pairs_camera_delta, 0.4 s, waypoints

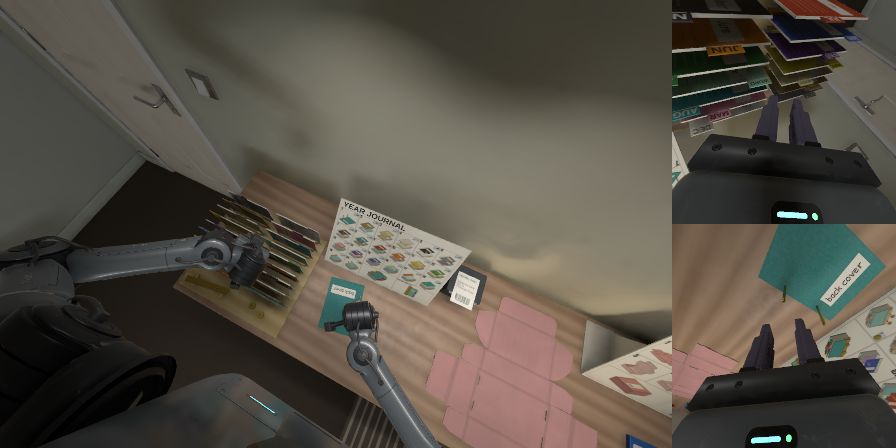R 84 302 800, 14 36 92, -43 -82 39, 32. L -261 51 775, -27 -23 94, -76 -55 -35, 20. Base. Head 29 68. Camera 982, 0 -37 -93

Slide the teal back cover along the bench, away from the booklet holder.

R: position x=-18 y=+10 z=+6 rotation rx=+0.2 ry=+1.1 rz=+2.0 | L: position x=-18 y=+5 z=+0 rotation rx=+1.5 ry=+1.3 rz=+0.6 | base forward=+0 left=+0 turn_left=+0.0
